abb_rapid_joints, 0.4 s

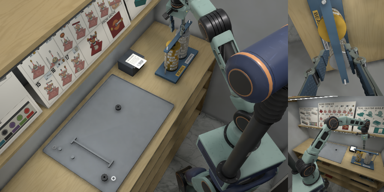R joints -17 44 -26 66 10 67 47, 670 -9 283, 11 -14 -98, 79 62 0, 40. Torso joints 387. Base. Camera -323 571 1252, 55 -22 -81, -37 -93 0
MoveAbsJ [-17.1,43.6,-26.1,65.8,10.4,67.0,47.1], vmax, fine, tool0;
g_MoveTo 40.4;
Set_torso [386.7];
Set_base [0.0,0.0,0.0];

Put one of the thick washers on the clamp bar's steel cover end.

MoveAbsJ [-29.7,32.7,-26.1,82.7,4.2,58.5,48.7], vmax, fine, tool0;
g_MoveTo 36.4;
Set_base [-0.1,-0.1,0.0];
